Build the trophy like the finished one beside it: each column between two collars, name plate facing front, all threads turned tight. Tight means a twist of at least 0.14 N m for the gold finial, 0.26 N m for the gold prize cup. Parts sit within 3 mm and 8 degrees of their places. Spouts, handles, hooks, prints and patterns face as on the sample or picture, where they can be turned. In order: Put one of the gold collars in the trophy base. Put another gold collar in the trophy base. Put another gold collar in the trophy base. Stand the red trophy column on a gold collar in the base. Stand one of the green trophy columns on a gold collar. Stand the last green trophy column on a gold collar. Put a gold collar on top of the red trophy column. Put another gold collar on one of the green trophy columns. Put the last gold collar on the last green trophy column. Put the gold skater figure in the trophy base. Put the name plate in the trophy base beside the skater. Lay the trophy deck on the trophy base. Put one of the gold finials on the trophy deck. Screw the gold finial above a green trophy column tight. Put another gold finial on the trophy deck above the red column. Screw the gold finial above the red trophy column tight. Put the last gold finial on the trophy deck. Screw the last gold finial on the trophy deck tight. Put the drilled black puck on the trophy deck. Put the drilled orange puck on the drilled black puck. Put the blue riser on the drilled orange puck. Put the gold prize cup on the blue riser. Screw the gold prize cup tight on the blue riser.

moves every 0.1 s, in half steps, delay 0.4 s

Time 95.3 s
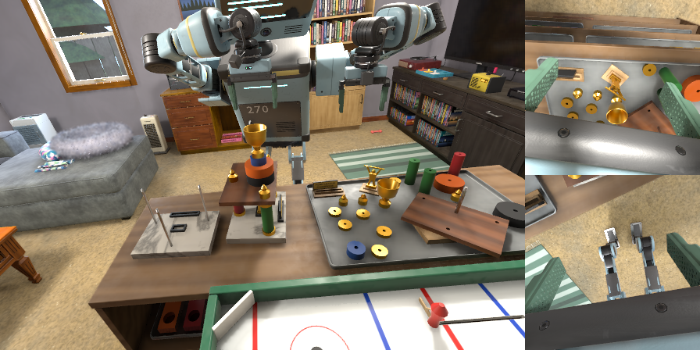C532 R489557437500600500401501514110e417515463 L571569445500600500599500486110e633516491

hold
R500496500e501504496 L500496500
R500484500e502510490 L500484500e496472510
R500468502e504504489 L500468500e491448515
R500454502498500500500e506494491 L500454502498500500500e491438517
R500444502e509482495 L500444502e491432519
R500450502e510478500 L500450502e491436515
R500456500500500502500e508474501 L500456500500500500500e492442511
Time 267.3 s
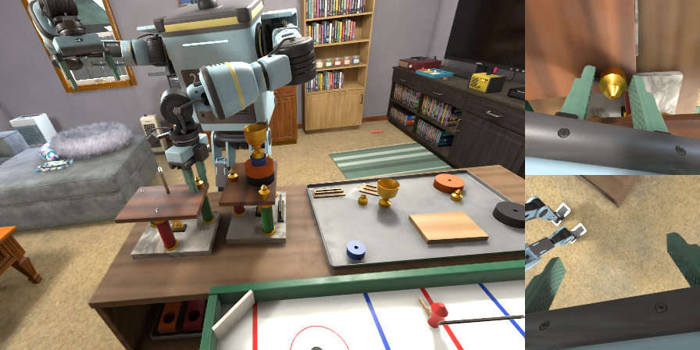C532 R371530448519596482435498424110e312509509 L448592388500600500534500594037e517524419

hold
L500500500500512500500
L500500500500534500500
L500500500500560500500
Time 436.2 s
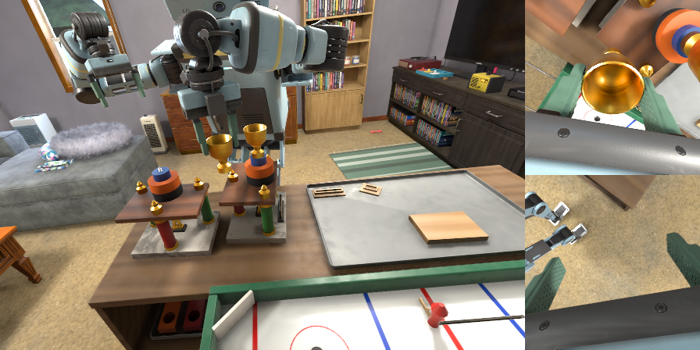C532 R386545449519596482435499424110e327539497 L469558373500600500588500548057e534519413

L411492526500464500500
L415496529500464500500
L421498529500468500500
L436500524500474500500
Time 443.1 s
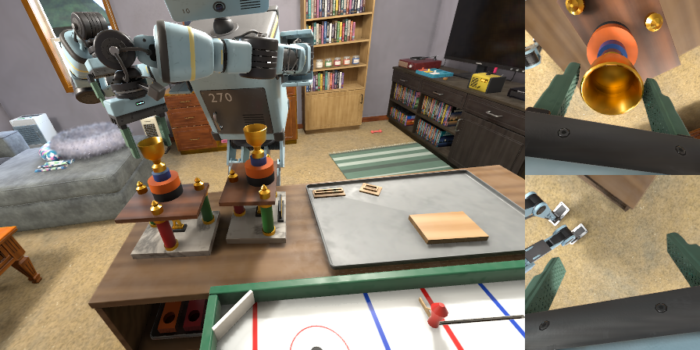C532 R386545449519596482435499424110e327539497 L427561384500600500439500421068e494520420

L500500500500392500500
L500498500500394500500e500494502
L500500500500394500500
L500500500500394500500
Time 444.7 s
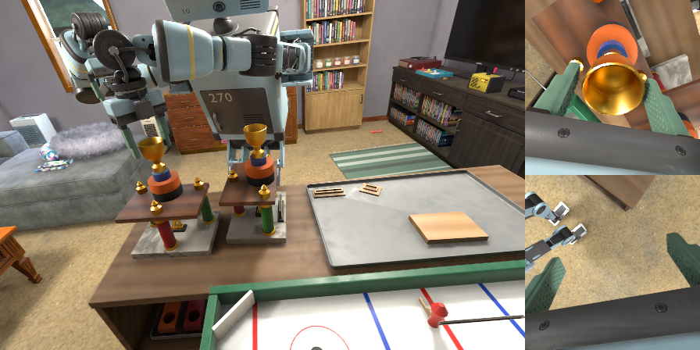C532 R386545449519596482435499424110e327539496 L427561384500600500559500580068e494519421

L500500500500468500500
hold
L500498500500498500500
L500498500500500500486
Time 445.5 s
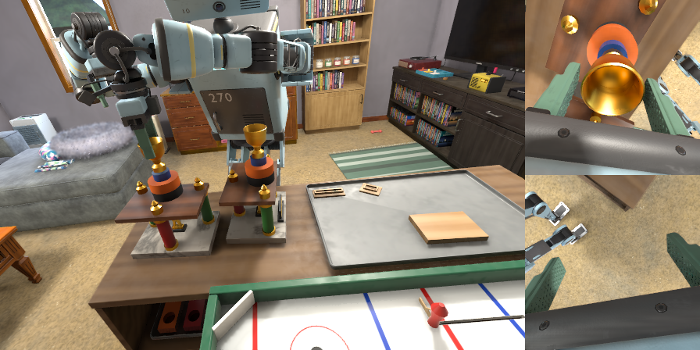C532 R386545449519596482435499424110e327539497 L427561384500600500476500597068e495518421

L500500500500522500497
L500500500500546500500
L500500500500574500500
L500500500500594500500
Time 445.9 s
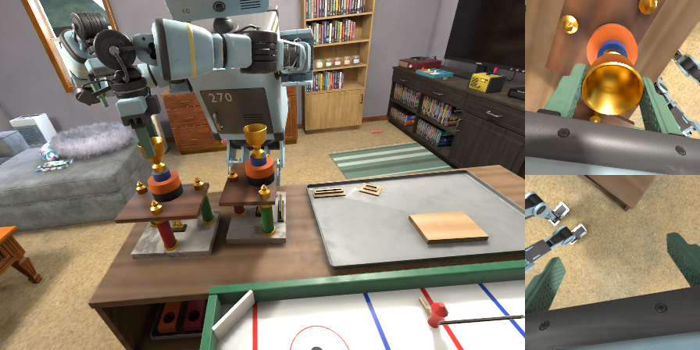C532 R386545449519596482435499424110e327539497 L427561384500600500476500597056e494518421

L500500500500604500500
L500500500500608500500e500498500
L500500500500608500500
L500500500500606500500
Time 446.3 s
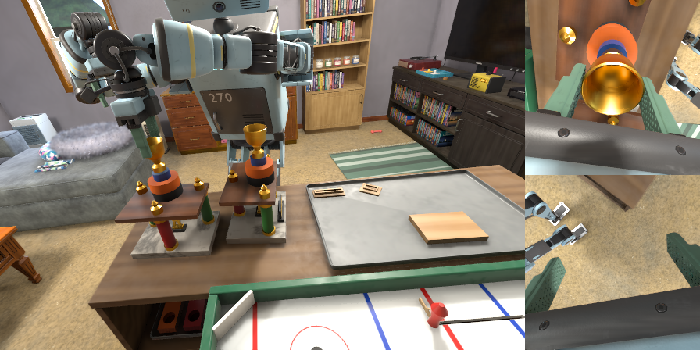C532 R386545449519596482435499424110e327539497 L427561384500600500509500600056e494518420

L500500500500606500500
L500500500500606500500e500498500
L500500500500608500500
L500500500500608500500
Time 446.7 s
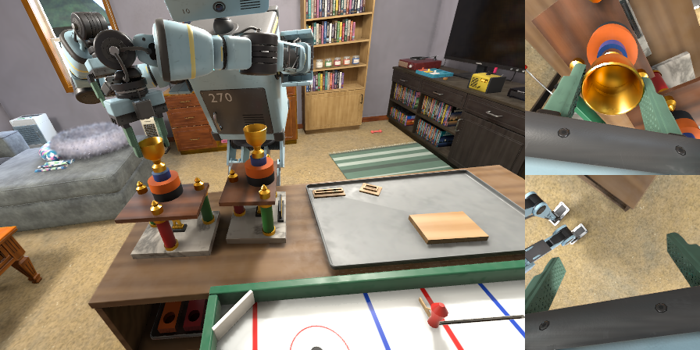C532 R386545449519596482435499424110e327539497 L427561384500600500576500565056e494519420

L500500500500606500500
L500500500500606500500e500498500
L500500500500606500500
L500500500500608500500
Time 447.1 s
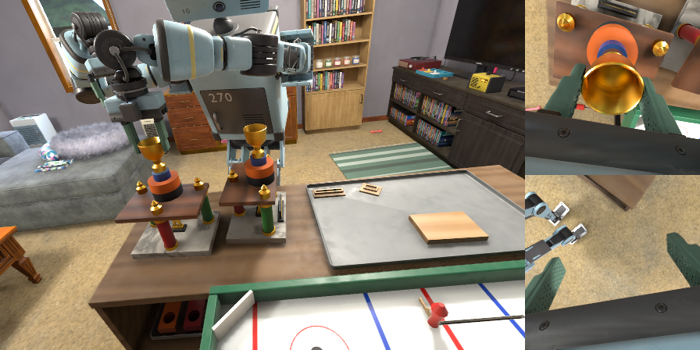C532 R386545449519596482435499424110e327539497 L427561384500600500600500491056e495519420

L500500500500608500500
L500500500500606500500e500498500
L500500500500606500500
L500500500500606500500
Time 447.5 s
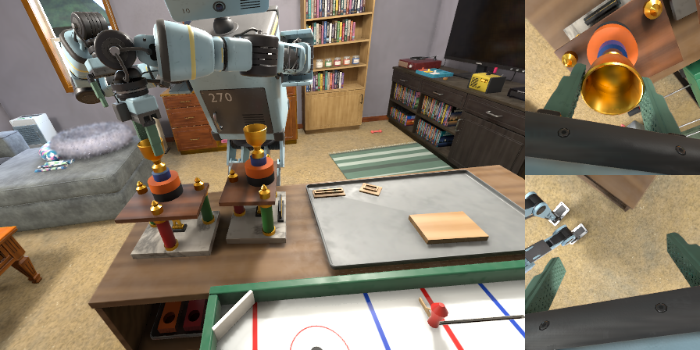C532 R386545449519596482435499424110e327539497 L427561384500600500564500423056e495519420

L500500500500608500500
L500500500500608500500e498498500
L500500500500606500500
L500500500500606500500
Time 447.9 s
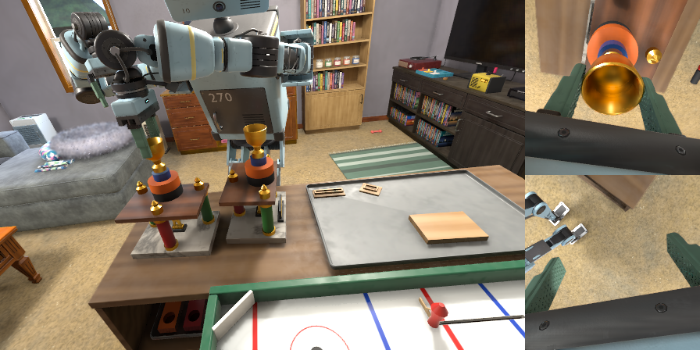C532 R386545449519596482435499424110e327539497 L427561384499600500491500400056e495520420

L500500500500608500500
L500500500500608500500e496496500
L500500500500606500500
L500500500500606500500
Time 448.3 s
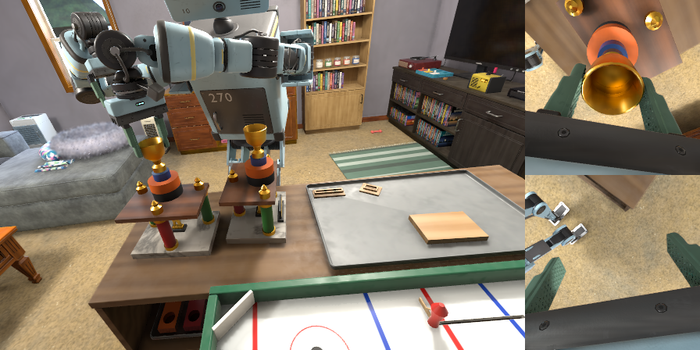C532 R386545449519596482435499424110e327539497 L427561384499600500423500437056e495520420

L500500500500608500500
L500500500500604500500e498500500
L500500500500584500500
L500500500500562500500
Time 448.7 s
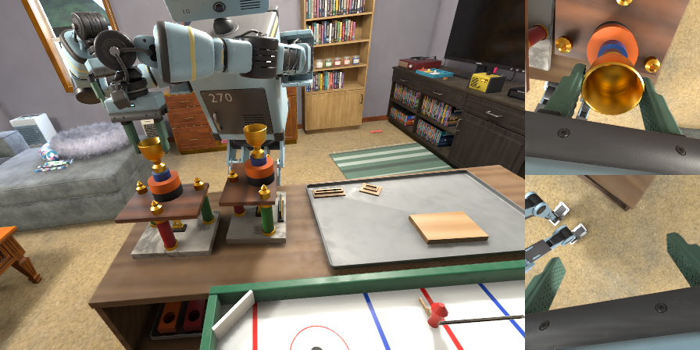C532 R386545449519596482435499424110e327539496 L427561384500600500401500511056e494520420

L500500500500534500500
hold
hold
L500500500500500500512
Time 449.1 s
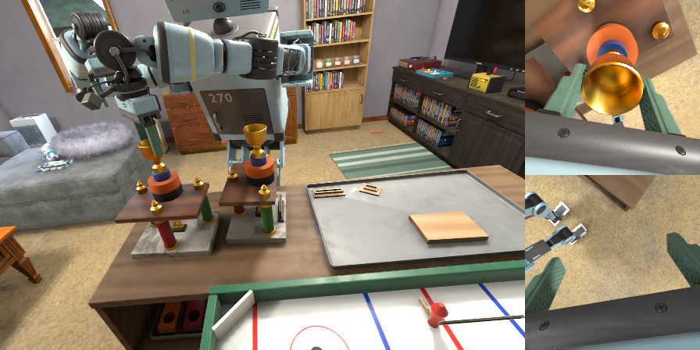C532 R386545449519596482435499424110e327539496 L427561384500600500433500574056e494521420

hold
hold
hold
L500500500500496500500
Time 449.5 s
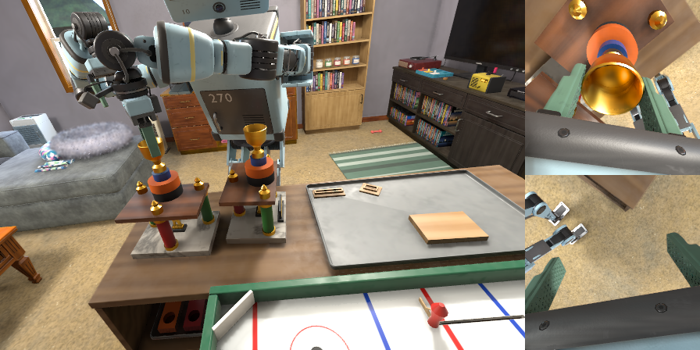C532 R386545449519596482435499424110e327539496 L427561384500600500445500583056e494521420

L500500500500478500500
L500500500500454500500e498496500
L500500500500426500500
L500500500498406500500
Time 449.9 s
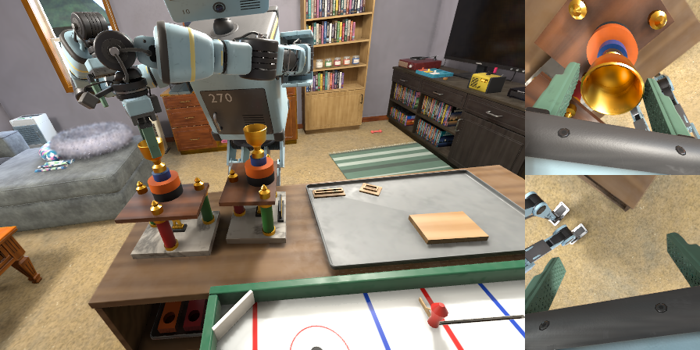C532 R386545449519596482435499424110e327539496 L427561384500600500445500583068e494521420

L500500500500396500500e500496500
L500500500500394500500
L500500500500392500500
L500500500500394500500
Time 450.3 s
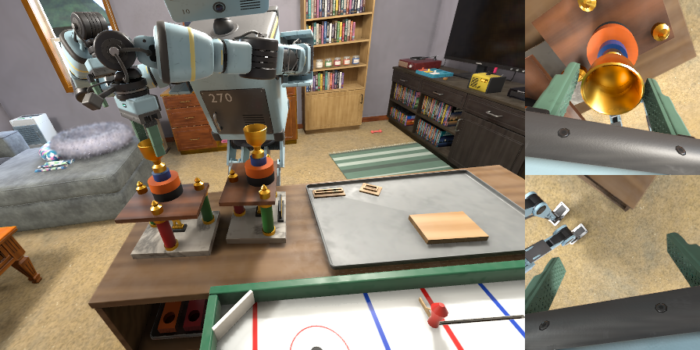C532 R386545449519596482435499424110e327539496 L427561384500600500421500561068e494521420

L500500500500394500500e502492502
L500500500500394500500
L500500500500392500500
L500502500500392500500
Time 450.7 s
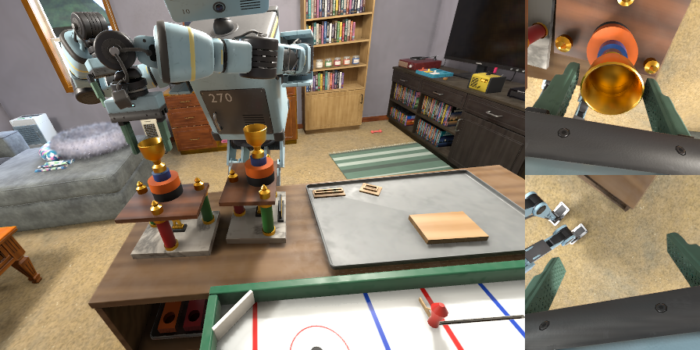C532 R386545449519596482435499424110e327539496 L427561384500600500401500488068e494521420

L500500500500394500500
L500500500500394500500e500496500
L500500500500394500500
L500498500500392500500
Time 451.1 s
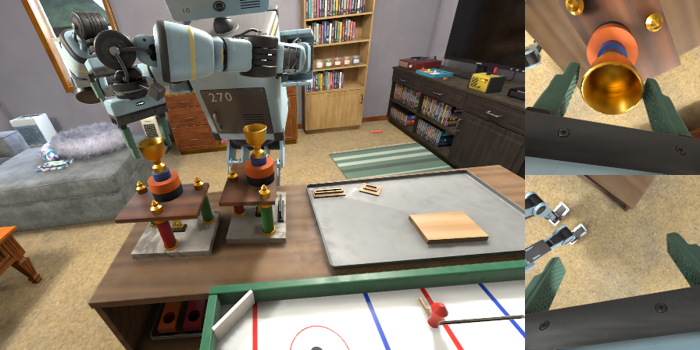C532 R386545449519596482435499424110e327539497 L427561384500600500439500421068e494520420

L500498500500394500500
L500500500500394500500e502496502
L500500500500392500500
L500500500500392500500
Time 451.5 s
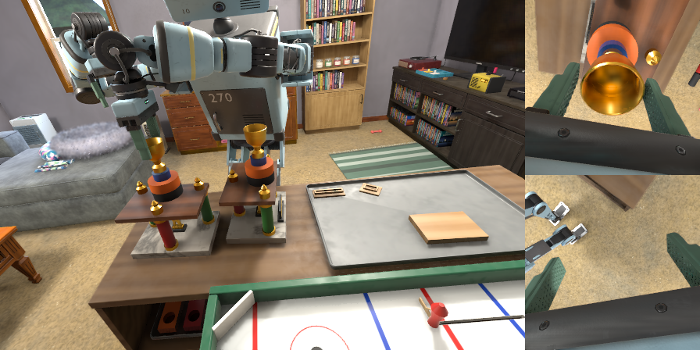C532 R386546449519596482435499424110e327539497 L427561384500600500513500401068e494520420

L500502500500394500500
L500500500500394500500e502494500
L500500500500392500500
L500500500500394500500
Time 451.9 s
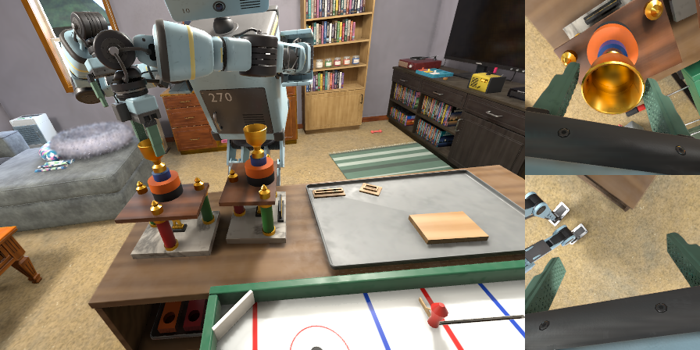C532 R386545449519596482435499424110e327538497 L427561384500600500580500440068e494519420

L500498500500394502500
L500500500500392500500e502496500
L500500500500392500500
L500500500500394500500
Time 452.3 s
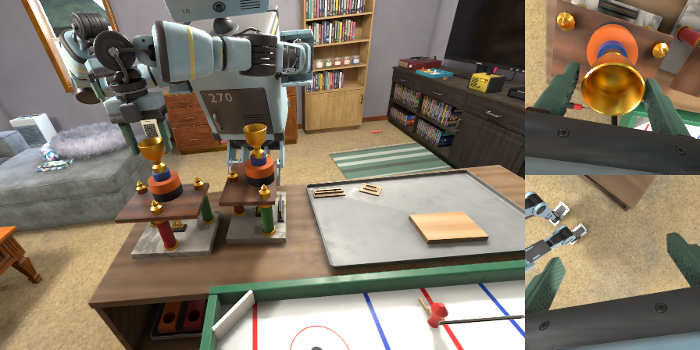C532 R386546449519596482435499424110e327539496 L427561384500600500599500514068e494519420

L500500500500394500500
L500500500500396500500e502494502
L500500500500414500500
L500500500498438500500
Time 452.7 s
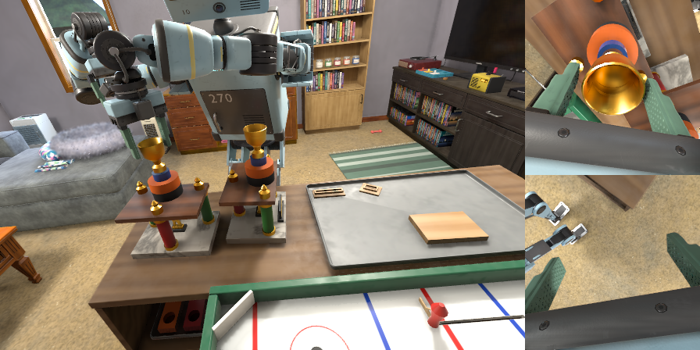C532 R386546449519596482435499424110e327539496 L427561384500600500559500581068e494519420

L500504500500468500500
L500500500500490500500
hold
L500500500500500500497
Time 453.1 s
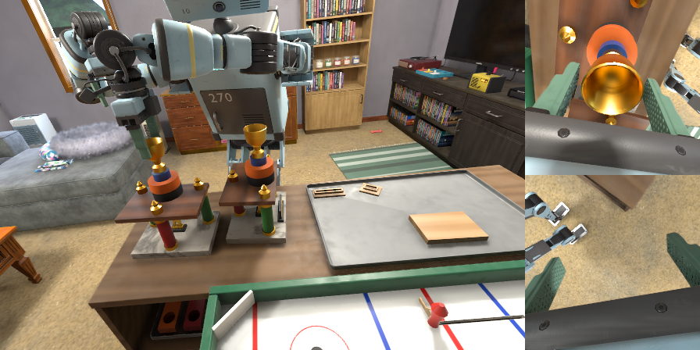C532 R386545449519596482435499424110e327539497 L427561384500600500491500600068e494518421

L500500500500500500496
L500500500
L500500500500500500497
hold
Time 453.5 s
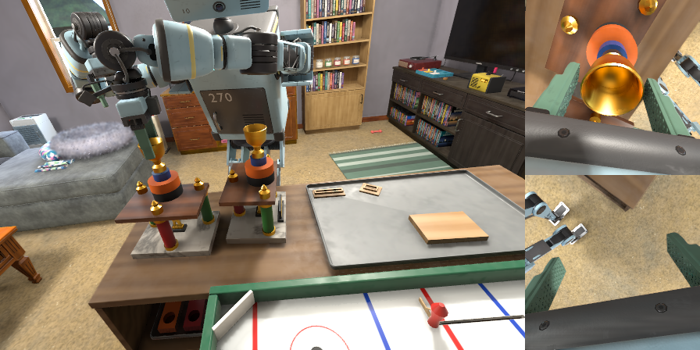C532 R386545449519596482435499424110e327539497 L427561384500600500476500597068e495518420

L500500500500500500497
hold
L500500500500500500497
hold
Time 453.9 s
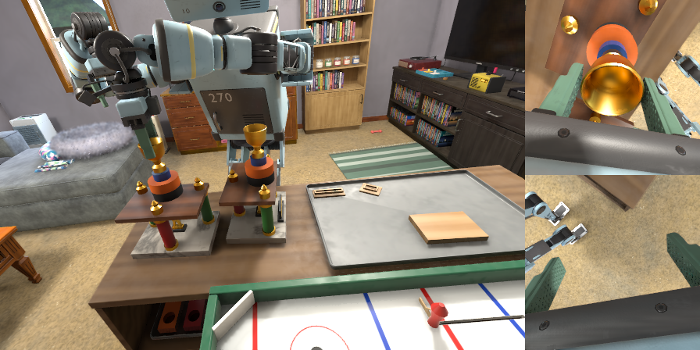C532 R386545449519596482435499424110e327539497 L427561384500600500476500597061e495518420

hold
L500500500500504500496
L500500500500522500509
L500500500500546500500
L500500500500574500500
L500500500500596500500e500498500
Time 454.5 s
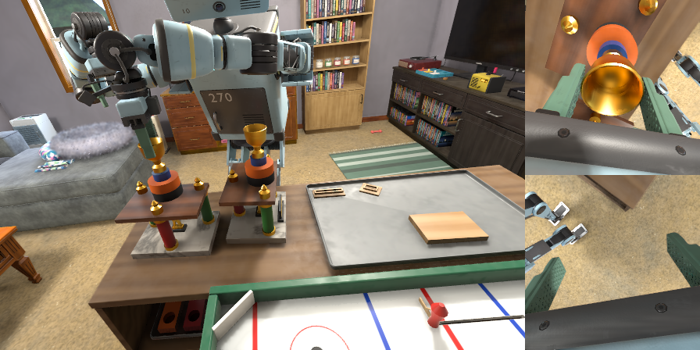C532 R386545449519596482435499424110e327539497 L427561384500600500476500597057e495518420

L500500500500604500500
L500500500500606500500
L500500500500606500500
L500500498500606500500e498500500
